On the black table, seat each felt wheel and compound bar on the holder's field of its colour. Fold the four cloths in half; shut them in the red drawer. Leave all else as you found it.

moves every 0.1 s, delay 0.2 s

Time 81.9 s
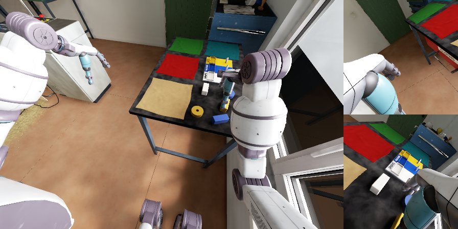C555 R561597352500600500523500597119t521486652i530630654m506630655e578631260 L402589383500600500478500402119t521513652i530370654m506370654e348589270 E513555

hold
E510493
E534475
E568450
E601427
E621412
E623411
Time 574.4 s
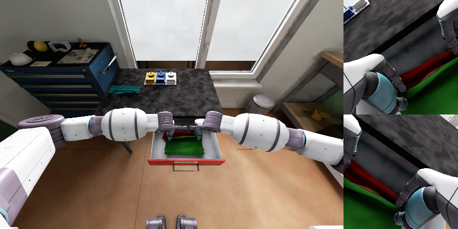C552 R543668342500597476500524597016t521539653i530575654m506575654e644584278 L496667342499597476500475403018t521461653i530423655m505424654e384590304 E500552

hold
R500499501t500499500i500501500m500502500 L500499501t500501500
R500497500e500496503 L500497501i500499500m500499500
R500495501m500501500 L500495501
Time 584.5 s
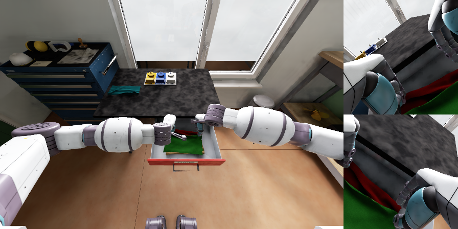C552 R542659345500597476500524597024t521536653i530580654m506580654e645580280 L498656350502599517490517402000t532444601i526438654m508446594e380594298 E500552

R503495500 L500506499501502500500
R504493501 L500508498502502500500t499500499
R506491502 L501512497502502499500
R508490502 L501515498503503499500
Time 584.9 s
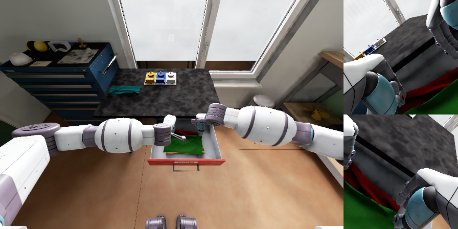C552 R543657345500597476500524597024t521536653i530580654m506580654e646579280 L498657350502598518488518402000t531445600i526440653m508445593e380594297 E500552

R509488501 L500517498503504499500e497504494
R509488501 L501517497503503499500e498504495
R509488502 L502516498503502499500e501506495
R508489502 L502517498503501500500e503509495
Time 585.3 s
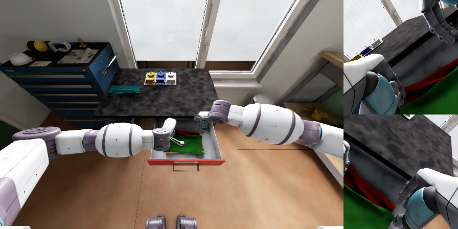C552 R547653345500597476500524597024t521536653i530580654m506580654e648576278 L499663349503598521484522404000t530445600i526440653m508445593e379596295 E500552

R507490501 L502515499e502509495
R506492501 L502512499502500499500e502507496
R504494501 L501508499
R502497501 L501505500
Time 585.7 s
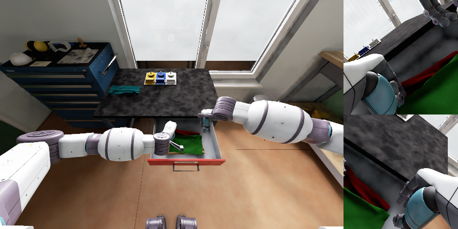C552 R550649346500597476500524597024t521536653i530580654m506580654e650573276 L500670348504597524483525405000t530445600i526440653m508445593e380600293 E500552

R501499500
L502501500
L504500500501500500500
L506500500
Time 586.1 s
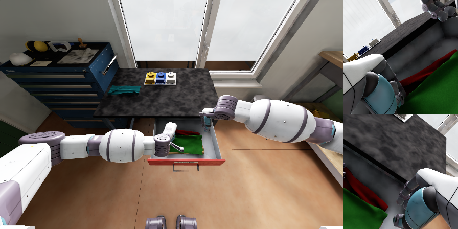C552 R551647346500597476500524597024t521536653i530580654m506580654e651572276 L500672348505597525483526405000t530445600i526440653m508445593e380601292 E500552

L507500500501500500500
L508501500502500500500
L510501501
L510501501502500500500
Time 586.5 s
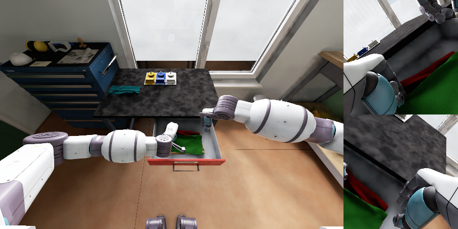C552 R551648346500597476500524597024t521536653i530580654m506580654e651572276 L502672348505596527483527405000t530445600i526440653m508445593e382602293 E500552

L509500503502500499500
L508501505503500499500e507502504
L508500506503500499500
L507500506503500500500
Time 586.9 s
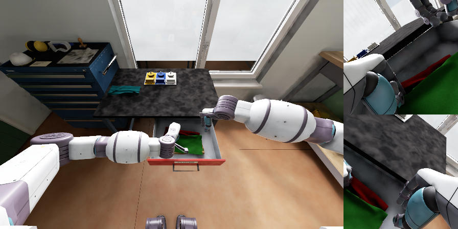C552 R551648346500597476500524597024t521536653i530580654m506580654e651572276 L506672349505595529483530406000t530445600i526440653m508445593e385605293 E500552

L506500506503500500500
L505500508503500499500
L505500508502500499500
L504500508502500500500
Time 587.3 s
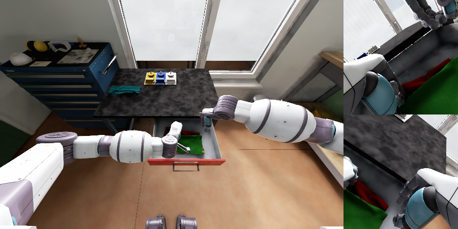C552 R551647346500597476500524597024t521536653i530580654m506580654e651572276 L509672352506594534484534407000t530445600i526440653m508445593e388605295 E500552

L504500509503500500500
L503500510503500499500
L502500509502500499500
L502500509502500499500e503498503
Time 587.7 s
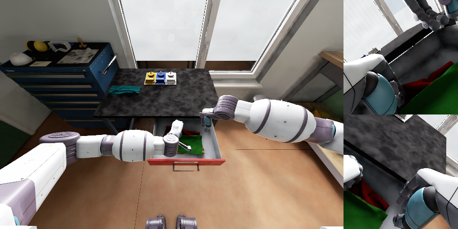C552 R551647346500597476500524597024t521536653i530580654m506580654e651572276 L511672356506593537484537409000t530445600i526440653m508445593e390606295 E500552

L502500508502500500500
L501500507502500500500
L500501504
L500500502
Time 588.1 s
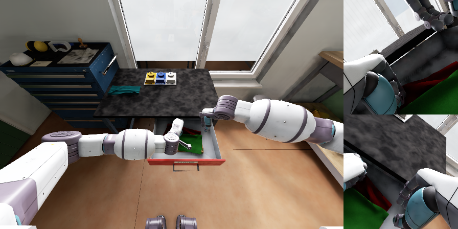C552 R551648346500597476500524597024t521536653i530580654m506580654e651572276 L512672360507592539484540410000t530445600i526440653m508445593e391606296 E500552

L500497501501500500500
L500495499
L499491498
L498486498
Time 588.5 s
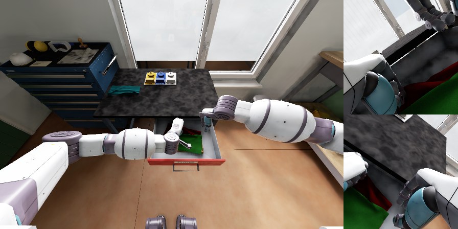C552 R551648346500597476500524597024t521536653i530580654m506580654e651572276 L512672360507591540484541410000t530445600i526440653m508445593e392606296 E500552

L496481497e493491504
L495479495499500500500e491489504
L493479495497499500500e492489504
L492480496495498501500
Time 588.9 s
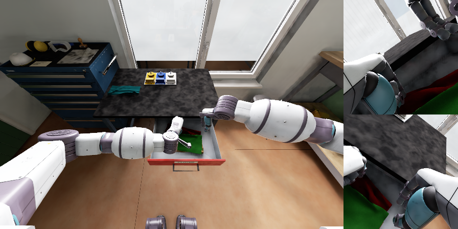C552 R551648346500597476500524597024t521536653i530580654m506580654e651572276 L511665359507591540484541410000t530445600i526440653m508445593e390604297 E500552

L490482495494497501500
L490483495494497501500
L490482495494497501500
L490482495494498501500e493487505
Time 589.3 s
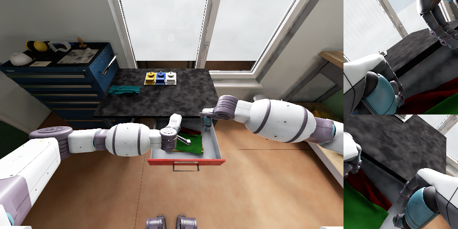C552 R551647346500597476500524597024t521536653i530580654m506580654e651572276 L507657356505594534487535407000t530445600i526440653m508445593e386600298 E500552

L491485495495498501500
L493487496496499501500
L496492498497499501500
L498494499
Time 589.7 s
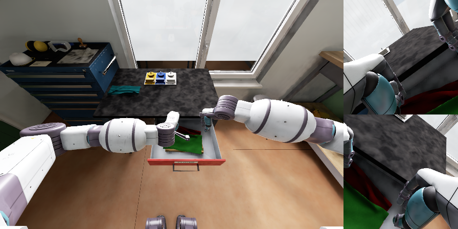C552 R551647346500597476500524597024t521536653i530580654m506580654e651572276 L503651354504596528489528405000t530445600i526440653m508445593e383596299 E500552

hold
hold
hold
Li500502500
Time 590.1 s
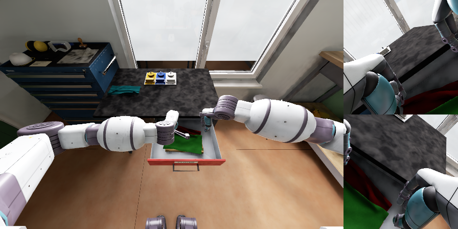C552 R551647346500597476500524597024t521536653i530580654m506580654e651572276 L502649354503597526489526404000t530445600i526440653m508445593e382595299 E500552

Lt499500509i499491503m500500505
Lt497509534i499473506m499494526
Lt494537552i500448504m498467552
Lt493565542i503442498m497438554
Lt495559520i505457496m499439534
Lt498532503m500460510
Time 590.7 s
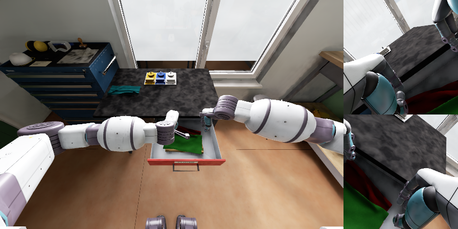C552 R551647346500597476500524597024t521536653i530580654m506580654e651572276 L502649354503597526489526404025t526463643i525405659m506431634e382595299 E500552

Lt499512498i503491498m500480500
Lt499505498
Lt500504499m500487499
Lm500486498
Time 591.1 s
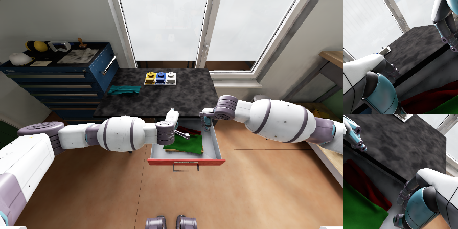C552 R551647346500597476500524597024t521536653i530580654m506580654e651572276 L502649353503597526489526404113t522511653i530373654m506381655e382595299 E500552

Lt500501500m500484498
Lm500493499
Lm500501501
R500499500t500498500i500502500m500502500 Lt500498500i500506501m500506501
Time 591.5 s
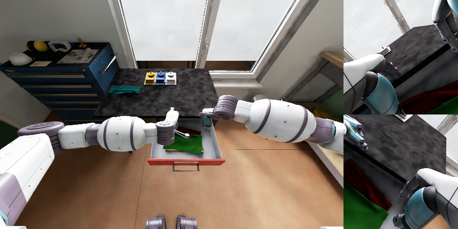C552 R551647346500597476500524597024t521536653i530580654m506580654e651572276 L502649354503597526490526404119t522514652i530370653m506366653e382595299 E500552

R499497501t500494500i500506500m500506500 L499497499500499500500t500495501i500509501m500509501
R498494503501500500500t500492500i500508500m500508500 L498493498499499500500t500492501i500511501m500510500
R496489505503500500500 L498486496498498500500t500491501i500510500m500511500
R493484508505500500500 L496480496497498500500t500490500i500511500m500511500e498490505
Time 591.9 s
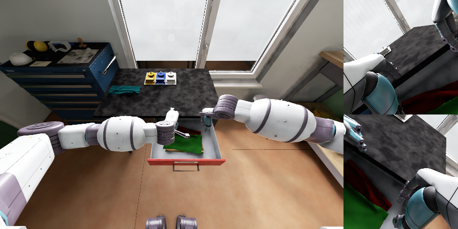C552 R550647347500597476500524597031t521533653i530584654m506584654e651572276 L502648353503597526490526404115t522510653i530378655m506373654e382595299 E500552

R486478512507500500500 L489474500496497501500t499489500i500511500m500511500e493483506
R480475516507500500500 L480471507495497501500t499489500i500511500m500511500e486479504
R475477518508500500500e486501521 L473474515494497501500t500489500i500511500m500511500e482478500
R473482519509500499500 L471479520494497500500t500489500i500511500m500511500e480477498
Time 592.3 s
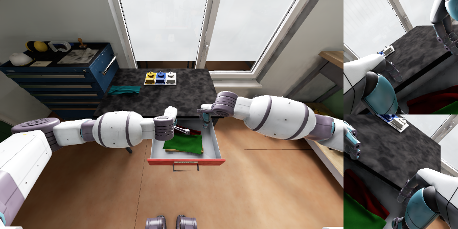C552 R546640351500599484500516599040t521528653i530588654m506588654e649572278 L498640353501598522493522403088t521498653i530392655m506387654e381591301 E500552

R471484519509500499500 L469481523494497500500t500489500i500511500m500511500e480476496
R470485519508500500500 L469482523495497500500t500489500i500511500m500511500e480478495
R468485520507500500500 L468482524495498500500t500490500i500505500m500511500e480479493
R467486521507500500500 L467484525496498500500t500491500i500505500m500506500e481479493
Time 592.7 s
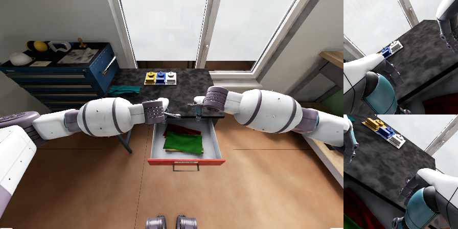C552 R535632359500600495500505600040t521528653i530588654m506588654e643573287 L486631360500599513497513401061t521484653i530405655m506400654e373582300 E500552

R465487522507500500500 L465487525496498500500t500493500m500505500
R465491522505500500500 L464491525497498500500t500497500m500504500
R463494524 L462494525497499500500t500502500m500499500
R461496526500500500500e463504530 L461497525t500498500i500503500m500501500e481485486
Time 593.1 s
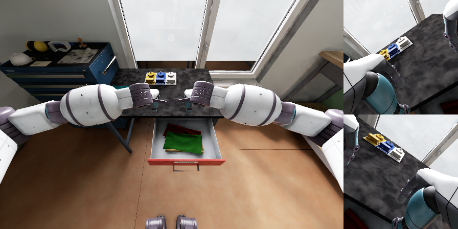C552 R521626368500600504500496600040t521528653i530588654m506588654e632576298 L473625370500600507500507400044t521474653i530411655m506409654e365573297 E500552

R460498527e461501530 L461498526499500500500t500499500i499500500m500501500e483485486
R460498527499500500500e460501528 L461499526499500500500i500501500m500501500e485487487
R460499526e459502525 L461499525t500494499i500503499m500502500e487490488
R460499526499500500500e459501523 L461499525499500499500t500499500i500499500m500501500e488491489
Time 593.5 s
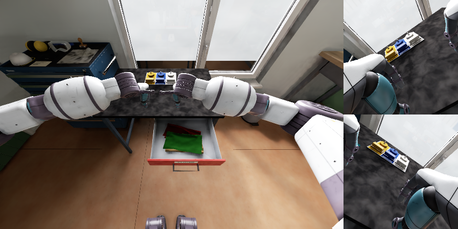C552 R506625379501600504500496600040t521528653i530588654m506588654e617578310 L457624380500600505501505400041t521473653i530413655m506411654e358568291 E500552

R460499526499500500500e458500521 L461499525498500499500e490491490
R460499526499500500500e458499520 L461499526e492491493
R460499526499500501500e458498518 L461499526499500500500
R460500526e457498517 L461500525
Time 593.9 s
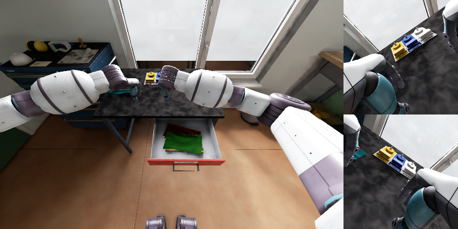C552 R489625390501600502500498600040t521528653i530588654m506588654e600579320 L441624390500600501500501400039t521472653i530412655m506412654e353564287 E500552

R460500526500500500500e456498515 L460500524499499500500
R459503524500500500500e455498513 L459503522
R458504522e455498510 L459504521
R458506521e454498508 L459506520
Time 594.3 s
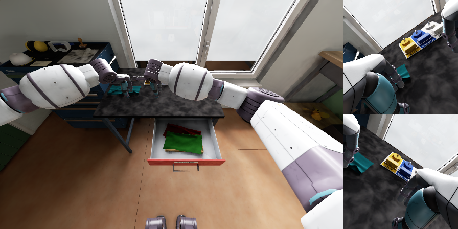C552 R472624400501600499500501600040t521528653i530588654m506588654e581577327 L424624400500600499501499400040t521472653i530412655m506412654e351560285 E500552

R457508520e453499506 L459507520
R457509520e452498505 L458508520501500500500
R457509520e451497503 L458508519
R458509521e449496500 L458508519
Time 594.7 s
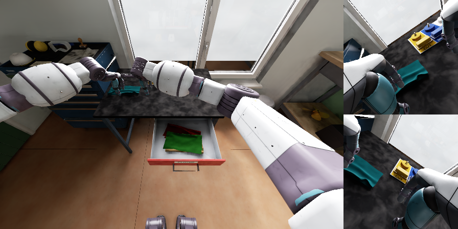C552 R455627408501600499500501600040t521528653i530588654m506588654e561576331 L407626409500600499501499400040t521472653i530412655m506412654e349559283 E500552

R457509520e449487501 L459507519
R458509519e449475502 L460507519
R464507517e455474501 L465507516
R472504514501500501500e462483498 L472504513
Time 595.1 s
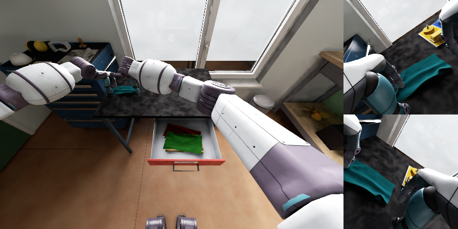C552 R437631417501600499500501600040t521528653i530588654m506588654e540573331 L390629416500600499500499400040t521472653i530412655m506412654e349559284 E500552

R482504509 L482504508
R490502506 L490501505
R496501503 L496500502
hold
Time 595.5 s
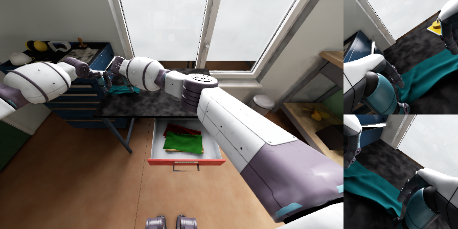C552 R426633421501600499500501600040t521528653i530588654m506588654e523565331 L380631421500600500500500400040t521472653i530412655m506412654e351560285 E500552

hold
hold
R500502501t500502500i500499500m500498500 L500502500t500499500i500502500m500501500
R500504501t500501500i500501500m501500500 L500504500i500501500m500500501
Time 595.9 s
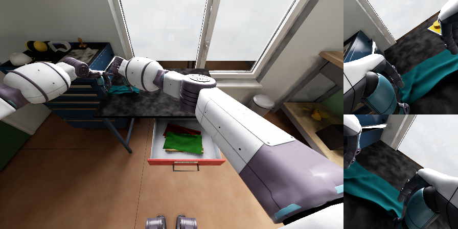C552 R426633422500600500500500600040t521528653i530588654m506588654e521565330 L379631422500600500501500400040t521472653i530412655m506412654e351560285 E500552

R500508501t501505500i500498500m500499500 L500508500t500495499i500503499m500501500
R500512502t500501500i500500501m500499500 L500512499t500498500i500502500m500502500
R500517503i500501500m499500500 L500517498t500497500i500502500
R499519504t500504499i500498499m500498499 L500520498t500501501i500499501
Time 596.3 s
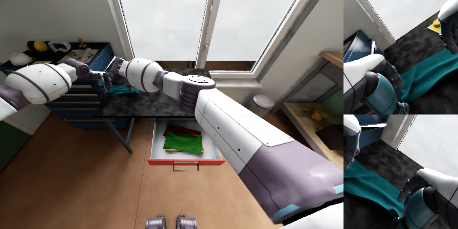C552 R426635422500600500500500600037t522531653i530588654m506588654e521566330 L379634422500600500501500400036t521470653i530414654m506412655e351561285 E500552

R500518504t499500500i500497500m500499500 L500519498t500499500i500501500
R500514503t500501500i500498500 L500514498t500501500i501500500
R500509502t500504499i500497500m500499500 L500509499i500501500
R500506501t500499500i500499500m500499500 L500506499
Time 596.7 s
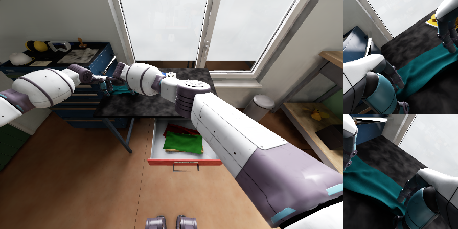C552 R426642424500600499500501600033t521532653i530586654m506586654e517569328 L379641421500600500501500400034t521469653i530415655m506414654e352564285 E500552

hold
hold
L500500500
hold
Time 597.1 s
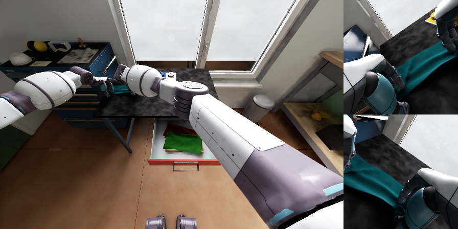C552 R425644424500600500500500600033t521532653i530585654m506585654e516570327 L379643420500600500501500400035t521470653i530415655m506414654e352565285 E500552

R500501500
R500502500 L500502500
R500504500 L500505500
R500505500 L500506500
R500506500 L500505500
hold
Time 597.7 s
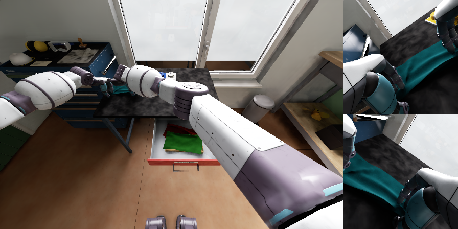C552 R425645424500600500500500600033t521531653i530585655m506585654e515571327 L379644420500600500501500400035t521470653i530415655m506414654e352565285 E500552

Ri500501500 Li500499500
R500504500
R500503500m500500501
Li501499500m500501501
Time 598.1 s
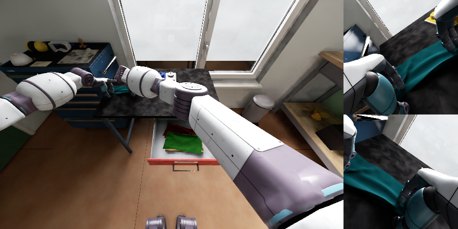C552 R425645425500600501500499600033t521531653i530585654m506585654e515571327 L379645421500600500501500400035t521470653i530415655m506414654e352566286 E500552

hold
R500502501 L500503501
L500503502
R500502502i501500501 L500503502
R500503502 L500503503m500499500
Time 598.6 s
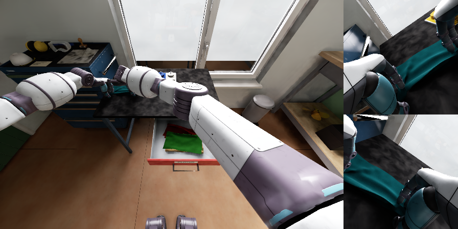C552 R425645425500600500500500600033t521531653i530585654m506585654e515571327 L379645421500600501501501400034t521470653i530415654m506416655e352566286 E500552

R500503502m501501501 Li499499500
R500502502 L500502503m499497500
Ri500502500m500503501 L499502503
R499503503t500501500i500498500m500499500 L499503504t500498500i500500501m500501500
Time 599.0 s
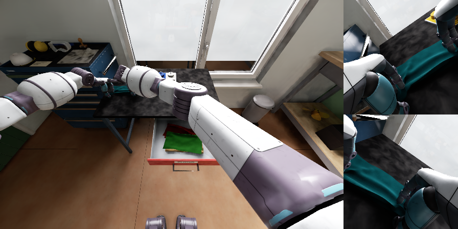C552 R425645425500600500500500600032t521531653i530584655m506584654e514571327 L379645422500600500501500400033t521470653i530415654m506417654e353566286 E500552

R500503503t500504500i499495500m499495500 L499502504t500495500i500503500m500504500
R500502504 L499502504i500503501
R500502504t500504500i500495500m500496500 L500503504t500495500i500504500m500504500
R500503504t500503500i500494500m500495500 L500502504t500496500i500503500m500504500
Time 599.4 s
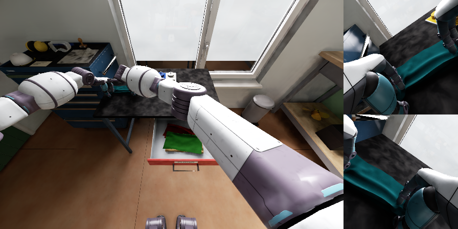C552 R425645426500600500500500600027t521533653i530581655m506581654e514571326 L379645423500600500501500400028t521467653i530418654m506418654e354566287 E500552

R500502504t500503500i500495500m500496500 L500502504t500496500i500504500m500504501
R500503503t500503500i500495500m500496500 L500502504t500496500m500504501
R500503503t500504500i500494500m500496500 L500502504t500496500i500503501m500504501
R500503503t500504500i500495500m500496500 L500503504t500496500i500503500m500504500
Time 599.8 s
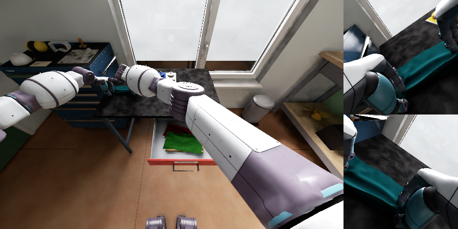C552 R425645428500600500500500600017t521537653i530574655m506575654e512570326 L379645424500600500501500400018t522462653i530424654m506424654e354566288 E500552

R500503504t500504500i500494499m500496500 L500503504t500496500i500503500m500505500
R500503504t500505500i500494499m500496500 L499503504t500496500i500504500m500505500
R500503504t500505500i500494500m500496500 L499503504t500495500
R500502503t500505500m500496501 L500503503t500495500i500502501m500504500
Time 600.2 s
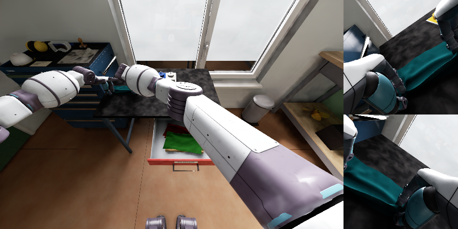C552 R425645429500600500500500600009t522540653i530568655m506570654e510570325 L379645426500600500500500400008t522458653i529429654m506429654e356567290 E500552

R500503502t500505500i500495500m500496501 L500503502t500494500i500503501m500504501
Rt500506500i500496499m500496500 Lt500493499i500503500m500504500
Rt500505499m500495500 Lt499493499i500505500m500505500
R500503500t500508498i500495498m500498499 Lt499493499i500505500m500505500
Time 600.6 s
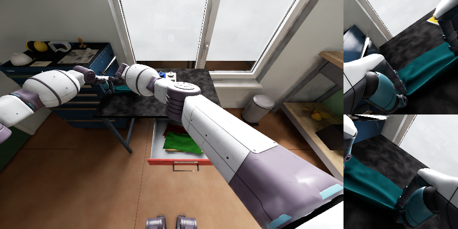C552 R425645430500600500500500600001t522543654i530564655m506565655e508569325 L379645427500600500501500400000t522454654i529434655m506434655e356567291 E500552

Rt501513496i499492497m500497498 Li500505500
Rt501517495i499489496m500496498 Lt500496499i500502499m500501499
Rt501516495 L499504500t500491497i500505498m501504498
Lt501486496i500507498m501505498
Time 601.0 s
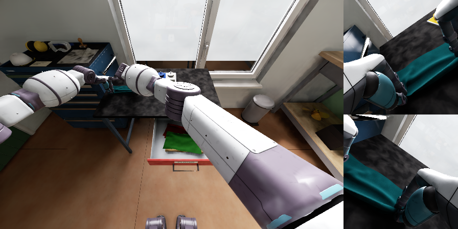C552 R425645430500600500500500600000t521544654i530563655m506563654e508569325 L379645427500600500501500400000t522452654i530437655m505437655e356567291 E500552

Lt501483495i500507497m501506498
hold
hold
R500501500 L500502500
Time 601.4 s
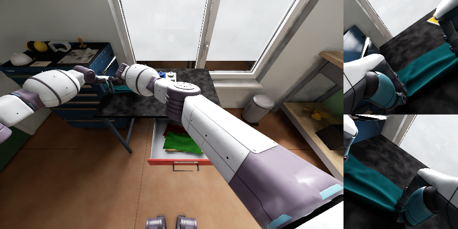C552 R425645430500600500500500600000t521544654i530562655m505562654e508569325 L379645427500600500501500400000t522451654i530439654m506438655e356567291 E500552

R500500500 L500501500
R500498501 L499499500
R500495501 L499496500
R500493500 L500493500
